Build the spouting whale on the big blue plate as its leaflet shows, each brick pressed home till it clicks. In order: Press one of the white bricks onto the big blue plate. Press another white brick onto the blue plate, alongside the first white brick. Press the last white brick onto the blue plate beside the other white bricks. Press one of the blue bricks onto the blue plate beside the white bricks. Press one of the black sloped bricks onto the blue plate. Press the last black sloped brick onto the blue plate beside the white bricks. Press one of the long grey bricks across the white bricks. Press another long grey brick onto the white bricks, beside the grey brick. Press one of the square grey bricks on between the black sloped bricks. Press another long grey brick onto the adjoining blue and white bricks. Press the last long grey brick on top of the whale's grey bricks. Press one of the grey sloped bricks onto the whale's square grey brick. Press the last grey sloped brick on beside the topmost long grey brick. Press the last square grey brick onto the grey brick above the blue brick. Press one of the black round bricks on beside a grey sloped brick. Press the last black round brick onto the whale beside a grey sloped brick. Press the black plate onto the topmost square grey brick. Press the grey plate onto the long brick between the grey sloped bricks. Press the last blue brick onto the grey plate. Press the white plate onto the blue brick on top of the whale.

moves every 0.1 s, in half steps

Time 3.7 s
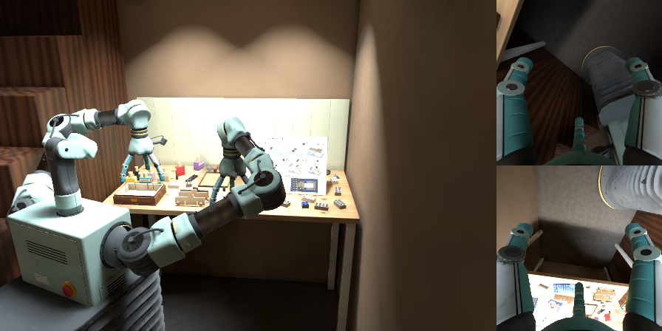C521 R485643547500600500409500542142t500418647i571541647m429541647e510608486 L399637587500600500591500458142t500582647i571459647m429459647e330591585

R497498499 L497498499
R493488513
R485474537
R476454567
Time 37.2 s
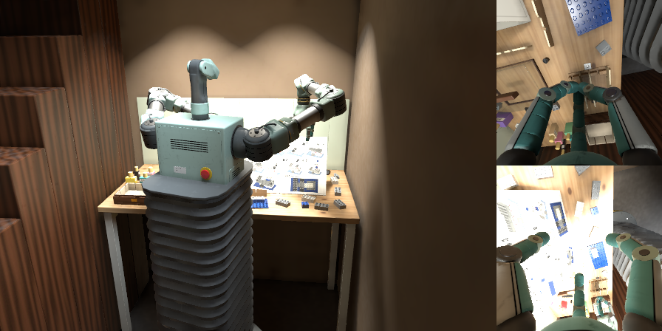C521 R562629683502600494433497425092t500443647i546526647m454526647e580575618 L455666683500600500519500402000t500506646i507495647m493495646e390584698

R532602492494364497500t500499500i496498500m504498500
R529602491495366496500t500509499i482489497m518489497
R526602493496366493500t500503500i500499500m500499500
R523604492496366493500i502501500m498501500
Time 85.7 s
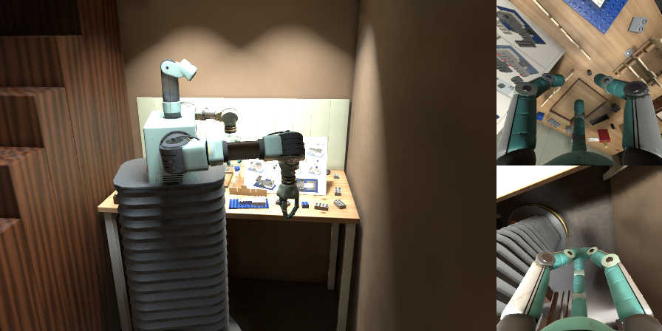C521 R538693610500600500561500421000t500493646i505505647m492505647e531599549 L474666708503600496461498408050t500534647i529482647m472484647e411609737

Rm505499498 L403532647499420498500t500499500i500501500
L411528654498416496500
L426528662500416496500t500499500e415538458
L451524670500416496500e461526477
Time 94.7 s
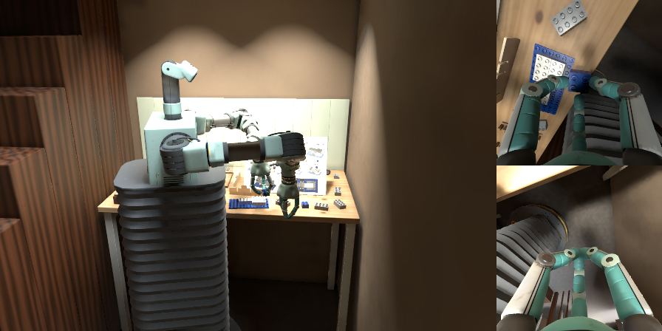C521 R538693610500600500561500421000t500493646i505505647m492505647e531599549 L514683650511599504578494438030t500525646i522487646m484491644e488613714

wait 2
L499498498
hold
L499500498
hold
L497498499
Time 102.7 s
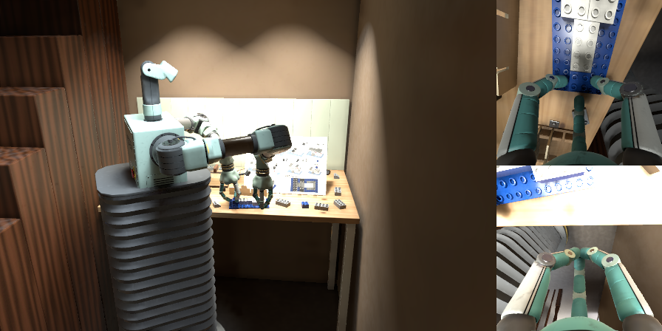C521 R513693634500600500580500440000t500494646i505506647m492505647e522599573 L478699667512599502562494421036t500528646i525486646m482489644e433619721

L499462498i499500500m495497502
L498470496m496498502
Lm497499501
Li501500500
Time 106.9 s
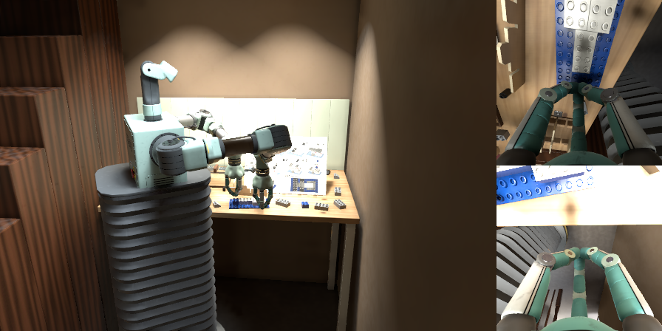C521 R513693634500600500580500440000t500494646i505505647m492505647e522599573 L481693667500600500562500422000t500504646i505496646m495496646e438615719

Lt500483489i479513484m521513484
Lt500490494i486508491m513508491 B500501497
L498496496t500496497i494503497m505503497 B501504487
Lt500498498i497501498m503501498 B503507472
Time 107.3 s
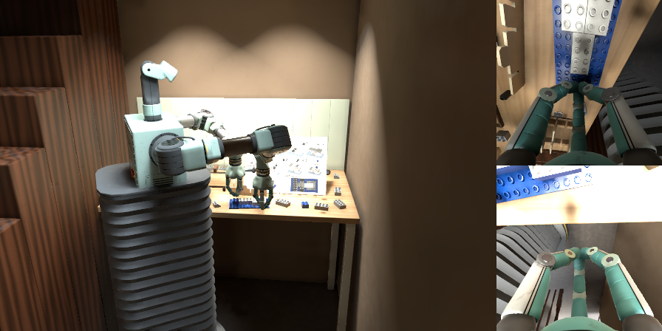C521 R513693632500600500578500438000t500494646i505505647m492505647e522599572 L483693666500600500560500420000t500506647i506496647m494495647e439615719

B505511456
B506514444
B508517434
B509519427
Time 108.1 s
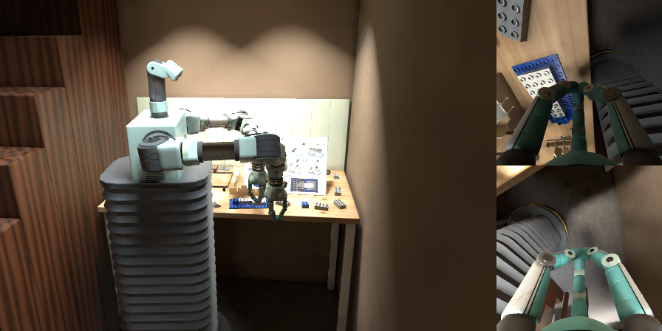C521 R525693604500600500550500413000t500494646i505505647m492505647e511599546 L510693647500600500526500403000t500507646i507495647m494495646e487615713

B506515441
B505512454
B503508468
B502505483
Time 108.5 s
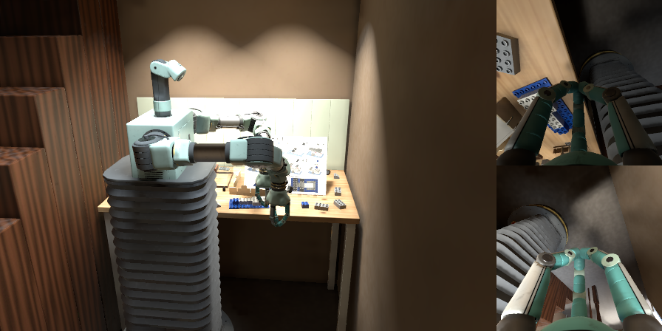C521 R527693594500600500539500408000t500494646i505505647m492505647e505599537 L517693639500600500514500401000t500507646i507495647m494495646e504615706

hold
Li495501498
hold
Lt500496498
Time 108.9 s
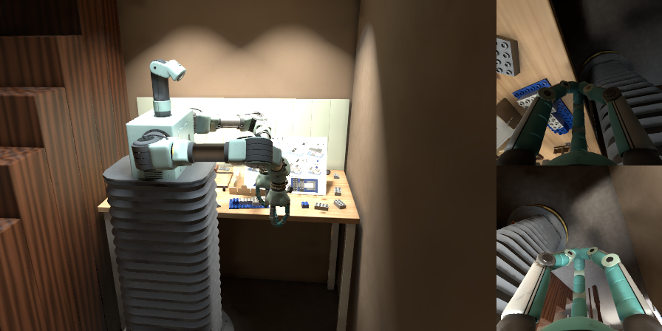C521 R527693594500600500538500408000t500494646i505505647m492505647e504599537 L517693639500600500514500401000t500506646i507495647m494495646e506615705

Li495502498
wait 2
L509466495t500497498i496501497
L521432493t500506500i503497499m496498500
L535388493t500519501i515490501m484491501
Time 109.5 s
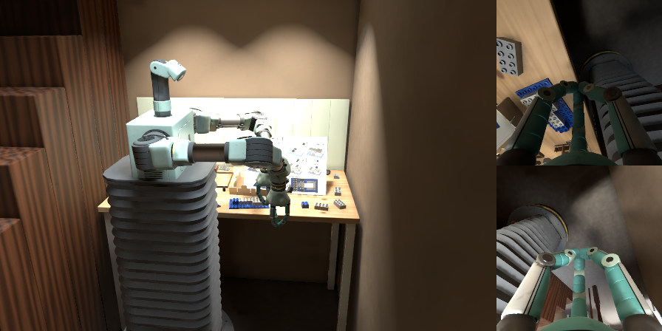C521 R527693594500600500538500408000t500494646i505505647m492505647e504599537 L517691639500600500514500401000t500507646i507495646m494495646e506612705

L539362502t500523500i521487501m478487501
L537350528t500521500i518490501
L531354560t500511500
L519370598m496498500
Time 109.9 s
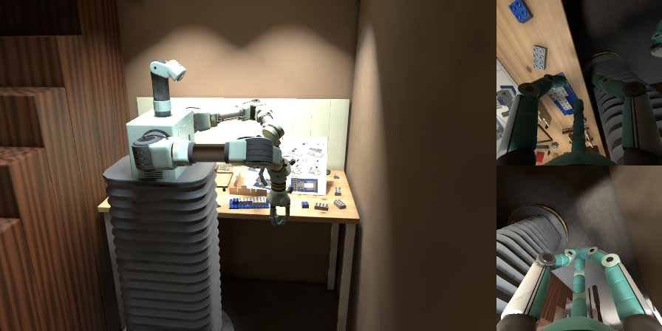C521 R527693594500600500538500408000t500494646i505505647m492505647e504599537 L525667642500600500514500401049t500533647i527483647m473483647e504598709

L512390627
L502412648i501501499m499501499
L498426657
L495438660t500499500
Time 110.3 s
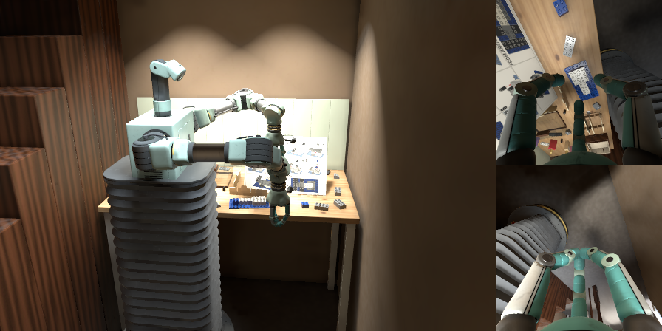C521 R527693594500600500538500408000t500494646i505505647m492505647e504599537 L526651664500600499514499401051t500534647i529483647m471483647e489590725

L494442661i500501500m500501500
L492446662503494501500
L490446663503486501500
L491446665505474502500
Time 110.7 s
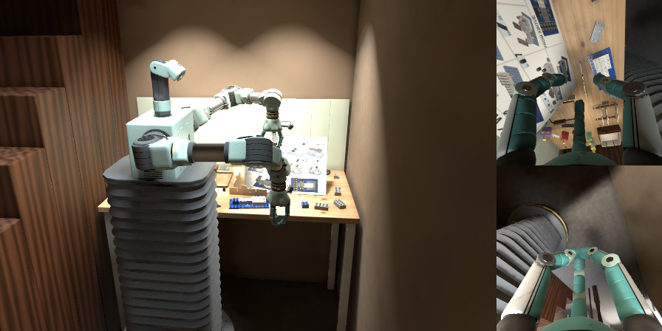C521 R527693594500600500538500408000t500494646i505505647m492505647e504599537 L526642691500600499517499401050t500533647i529484647m471484647e472589737

L493446664506464503500
L493446664507454505500
L493448664508446507500
L492454667509438509500
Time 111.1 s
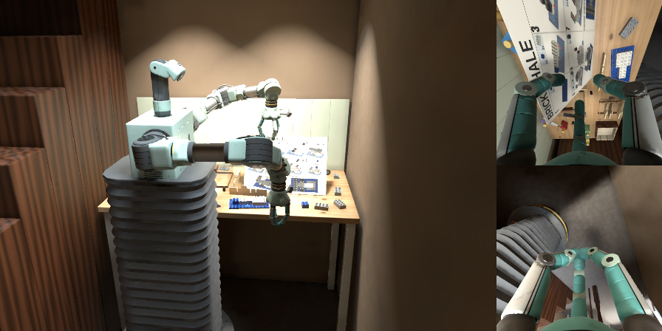C521 R527693594500600500538500408000t500494646i505505647m492505647e504599537 L525634718497600501539502408050t500533647i529484647m471484647e462590742

L492464667507434510500
L489492666507432510500
L485526659508430512500
L481574634508430512500
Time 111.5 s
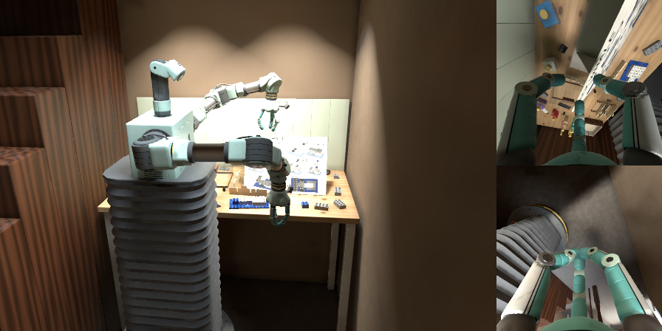C521 R527693594500600500538500408000t500494646i505505647m492505647e504599537 L523632745491600502569507428050t500533647i529484647m471484647e460590743

L480614600506430512500
L479644563506432511500
L479660533503434510500
L480666513502438508500
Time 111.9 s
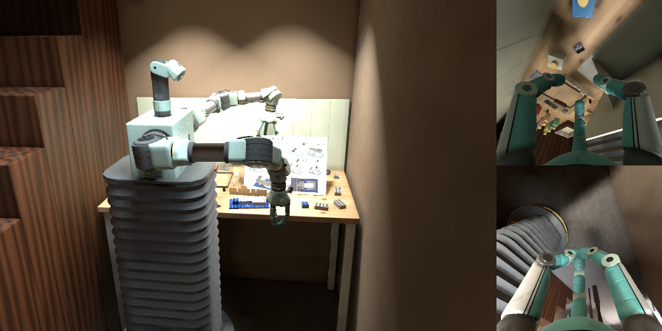C521 R527693594500600500538500408000t500494646i505505647m492505647e504599537 L520653759483599499590515460050t500533647i529484647m471484647e460597744

L479666502501444506500e520546494
L481656499501454506500e525538492
L483638498500464504500
L492606497499476503500
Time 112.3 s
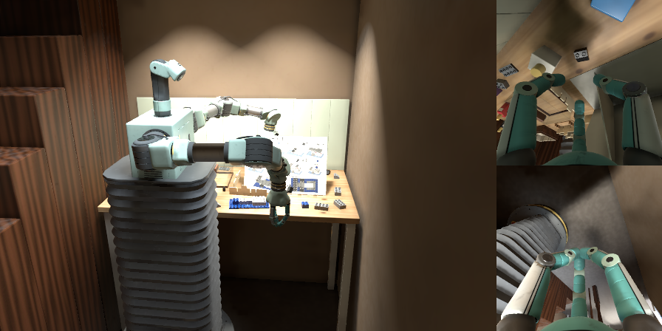C521 R527693594500600500538500408000t500494646i505505647m492505647e504599537 L517680759480598494597519486050t500533647i529484647m471484647e463604743

L496576497500486500500
L501544497
L501522497
hold
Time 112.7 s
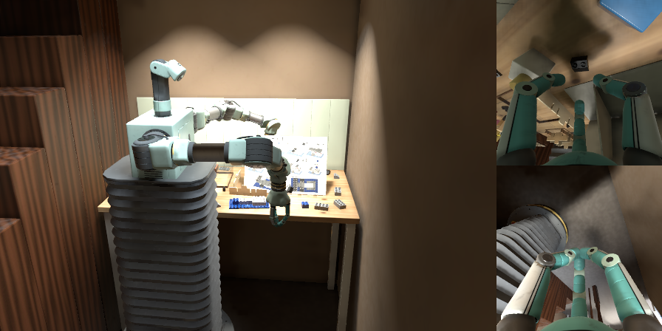C521 R527693594500600500538500408000t500494646i505505647m492505647e504599537 L517690759480598493598520492050t500533647i529484647m471484647e466607742

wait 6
L496494497
hold
L496494497
hold
hold
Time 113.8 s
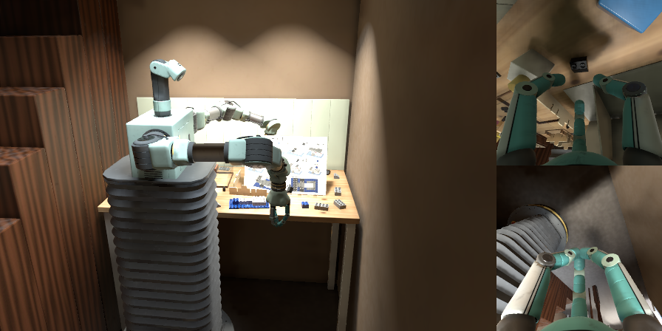C521 R527693594500600500538500408000t500494646i505505647m492505647e504599537 L518691759480598493598519492050t500533647i529484647m471484647e466607742

Rt500503498 L495506498500498500500
L490516498
L488530499500496500500
Rt500503499 L488538499
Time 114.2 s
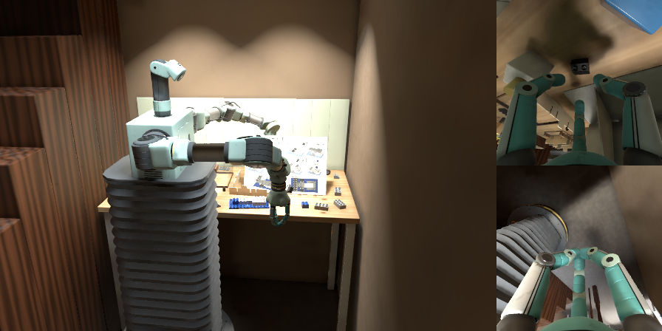C521 R527693594500600500538500408000t500494646i505505647m492505647e504599537 L517694759480598492598519493050t500533647i529484647m471484647e466608742

L493540499
L495538498
L496528497499500498500
L496520497
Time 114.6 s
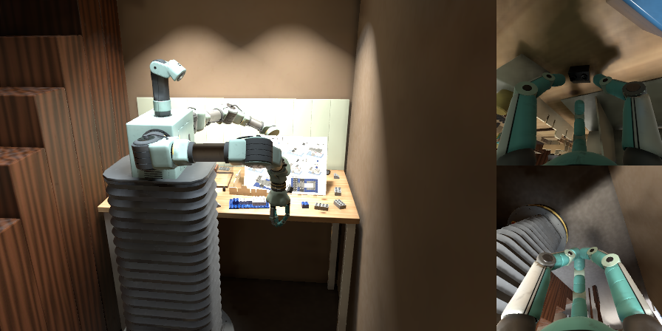C521 R527693594500600500538500408000t500494646i505505647m492505647e504599537 L516700759480598492598519494050t500533647i529484647m471484647e468611740

L496510497
hold
hold
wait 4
Lt500491500i493504500m507504500
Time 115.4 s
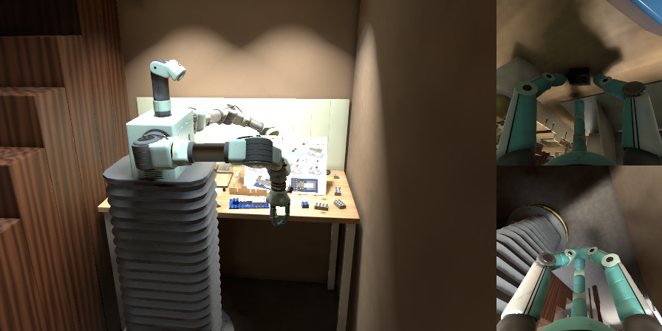C521 R527693594500600500538500408000t500494646i505505647m492505647e504599537 L516702759481598492598519494050t500533647i529484647m471484647e468612740

Lt500487500i490506500m511506500
Lt500496500i497501500m503501500
Lt500497498i495503498m505502498
Lt500496498i494505497m504502498
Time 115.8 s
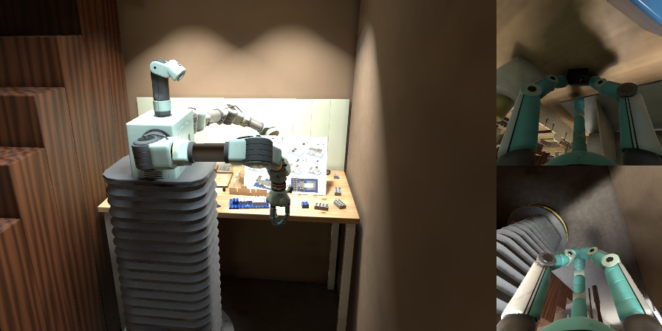C521 R527693594500600500538500408000t500494646i505505647m492505647e504599537 L516702759481598492598519494036t500526647i524486647m478487647e468612740

Lt500494498i493505497m506503498
L498494496i494505498
L498490496
L498482496i495506498
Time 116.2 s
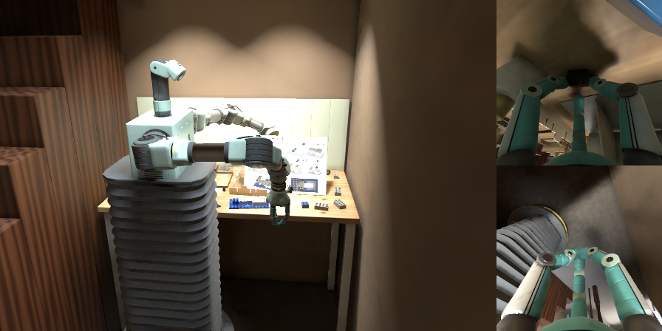C521 R527693594500600500538500408000t500494646i505505647m492505647e504599537 L516701759481598492598519494030t500524646i521486646m484490644e468612740

L496474497i495507498
L496468497
L495466498
L497470499
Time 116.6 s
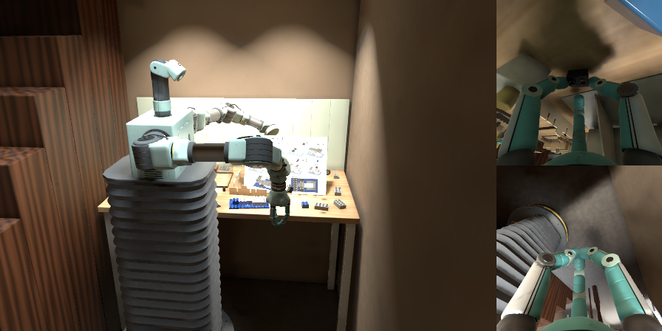C521 R527693594500600500538500408000t500494646i505505647m492505647e504599537 L516698759481598492598519494030t500524647i522486646m484490644e467610741

hold
Ri495497497
hold
hold
L500464500i496507498
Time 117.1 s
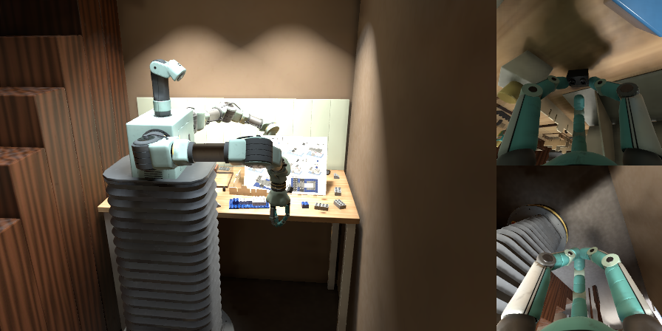C521 R527693594500600500538500408000t500494646i505506647m492505647e504599537 L516696759481598492598519494030t500524647i522486646m484490644e466609742

L503426505
L507382510
L509354513
L515336512
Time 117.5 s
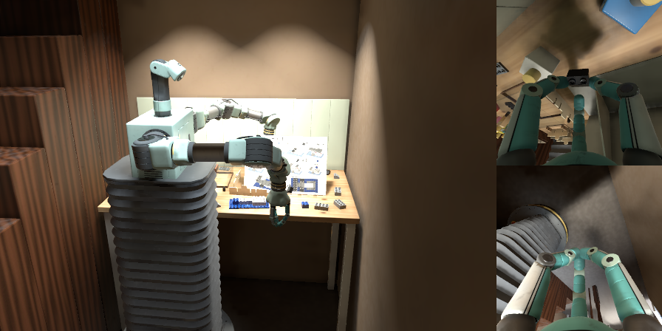C521 R527693594500600500538500408000t500494646i505506647m492505647e504599537 L518681761481598492598519494030t500525647i522487647m484490644e464605743

L519328510
L528326501
L537328490
L553338468
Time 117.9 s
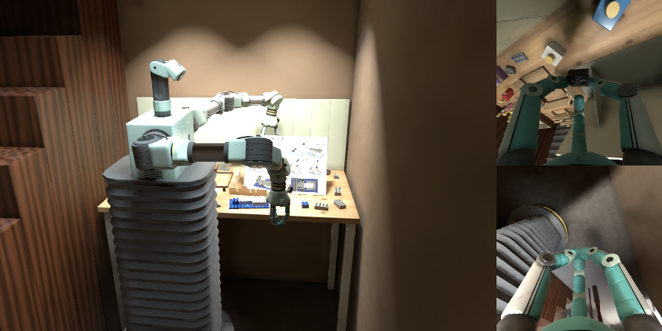C521 R527693594500600500538500408000t500494646i505506647m492505647e504599537 L521657762481598492598518494030t500525647i522487647m484490644e467595741

L569352446
L586380419
L596410398
L592440373
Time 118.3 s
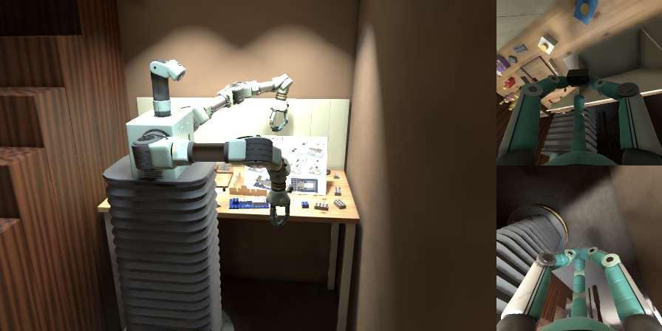C521 R527693594500600500538500408000t500494646i505506647m492505647e504599537 L536633752481598492598519494030t500525647i522487647m484490644e481584730

L577464357
L547482343
L514494337
L480506337
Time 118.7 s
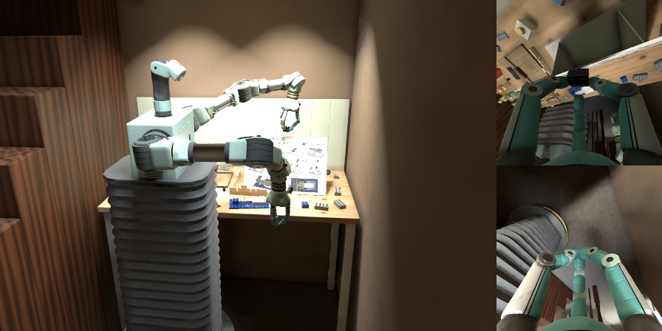C521 R527693594500600500538500408000t500494646i505506647m492505647e504599537 L546629728480598492598519494030t500525647i522487647m484490644e487581724

L455516339
L435526340
L428534344
L432552348e504540507
